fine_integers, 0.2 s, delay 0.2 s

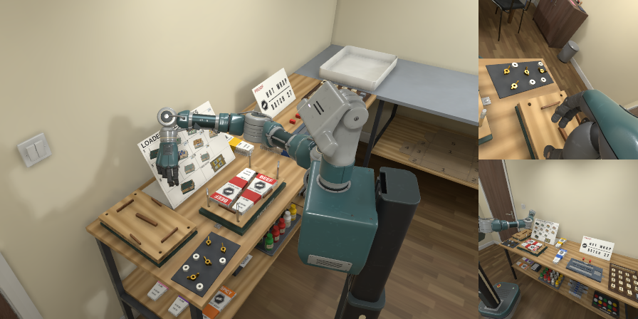R 587 -226 195, -1 0 -100, -27 96 0, 34, tips 15 23 124, 24 72 125, 6 71 126, -10 40 66, -21 39 60. Base. Camera 107 688 1062, 20 -76 -61, -97 -25 0
58741,-22558,19477,4230,-30995,-29,3388,1505,2252,12419,2359,7154,12509,624,7126,12563,-1005,4028,6627,-2141,3880,6022,0,0,0

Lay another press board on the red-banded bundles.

64184,-17199,15077,-570,-31384,-3,3413,1451,2262,12461,2357,7171,12556,621,7111,12574,-1009,4029,6631,-2141,3879,5919,-19,-15,1
